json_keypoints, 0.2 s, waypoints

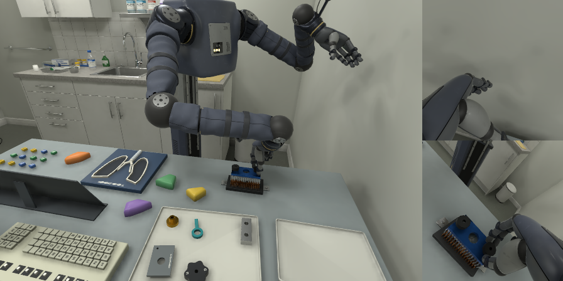R 429 -151 85, 0 0 -100, -71 70 0, 22, tips 15 28 125, 24 64 126, 6 65 125, -10 40 66, -21 39 59. L 532 183 420, 60 -45 -66, -50 -86 13, 96, tips 15 12 123, 21 -106 124, 4 -106 125, -13 -107 122, -28 -104 102. Base. Camera 758 -741 535, -60 65 -46, 73 68 0
{"right": {"points": [428.6, -151.8, 205.4, 443.9, -166.0, 85.4, 414.0, -136.7, 85.4], "thumb": [15.3, 27.9, 124.6], "index": [23.8, 64.4, 125.6], "middle": [6.3, 65.1, 125.1], "ring": [-9.8, 40.3, 65.7], "little": [-21.5, 38.9, 59.4]}, "left": {"points": [460.1, 237.2, 499.4, 502.8, 133.6, 427.2, 560.7, 233.0, 412.0], "thumb": [15.0, 12.0, 123.1], "index": [21.1, -105.6, 124.2], "middle": [4.0, -106.2, 125.3], "ring": [-12.6, -106.9, 121.5], "little": [-28.2, -104.4, 102.2]}, "base": [0.0, 0.0, 0.000]}

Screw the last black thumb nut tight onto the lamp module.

{"right": {"points": [429.2, -152.2, 205.8, 444.5, -165.3, 85.7, 413.4, -138.1, 85.9], "thumb": [15.2, 26.7, 124.4], "index": [23.6, 65.5, 125.3], "middle": [6.3, 60.1, 125.1], "ring": [-9.8, 40.3, 65.9], "little": [-20.7, 39.5, 59.7]}, "left": {"points": [459.4, 236.6, 499.8, 502.1, 133.0, 427.6, 560.0, 232.3, 412.5]}, "base": [0.1, 0.0, 0.000]}
